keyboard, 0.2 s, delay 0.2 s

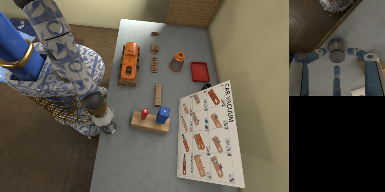R -121 736 194, 7 99 -8, 98 -5 19, 62, tips 0 -39 147, 33 19 146, -34 19 146. Base. Camera 1582, 8 90 44, 100 -8 0

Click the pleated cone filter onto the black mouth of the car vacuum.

> f4 s1
